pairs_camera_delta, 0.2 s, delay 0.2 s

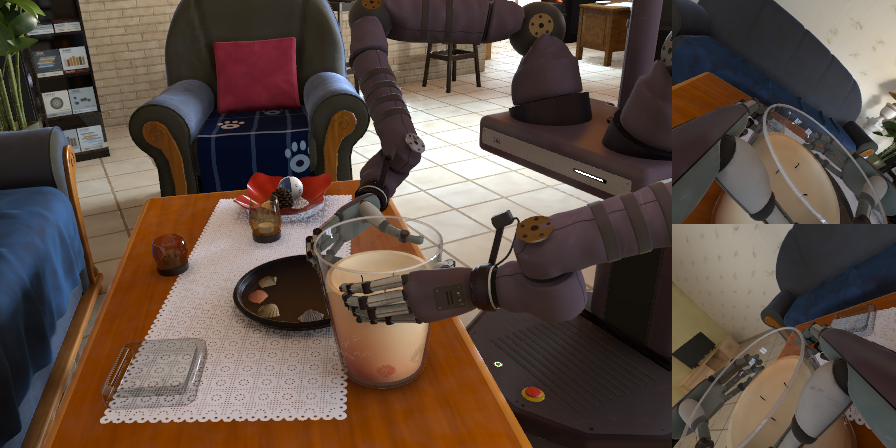R 64 47 1049, 33 62 -71, -95 19 -27, 114, tips 7 -46 122, 17 137 121, 3 135 123, -14 130 123, -31 128 106. L 95 75 977, -38 -7 92, 91 -22 36, 114, tips 7 46 122, 18 -138 121, 3 -135 123, -13 -130 123, -30 -128 106. Camera 1169, -5 -91 -41

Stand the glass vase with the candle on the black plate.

R: position x=+4 y=-7 z=-17 rotation rx=-0.5 ry=-1.8 rz=+0.5 thumb thumb_x=+8 thumb_y=+3 thumb_z=+3 index index_x=+4 index_y=-8 index_z=+5 middle middle_x=+1 middle_y=-3 middle_z=+1 ring ring_x=+1 ring_y=-3 ring_z=+1 | L: position x=-5 y=-16 z=+9 rotation rx=-0.2 ry=+1.7 rz=+1.5 thumb thumb_x=+8 thumb_y=-3 thumb_z=+3 index index_x=+3 index_y=+8 index_z=+5 middle middle_x=+1 middle_y=+4 middle_z=+2 ring ring_x=+1 ring_y=+2 ring_z=+1
